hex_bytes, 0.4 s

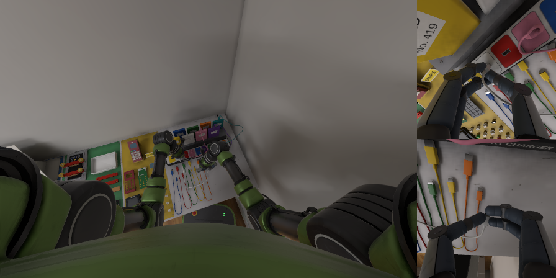R -9 909 282, 0 100 1, 89 0 46, 1, tips 0 -10 129, 12 7 130, -12 10 132. L -190 891 355, -14 98 17, 86 20 -47, 0, tips 0 6 142, 12 -8 147, -12 5 141. Base. Head 3 62. Camera 953, 0 88 47, 100 0 0

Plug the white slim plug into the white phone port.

7FB7FF7FE800800800FFF8008008008008008008008008007F08258AE800800800FFF8008088158008137ED800800800800800800800800
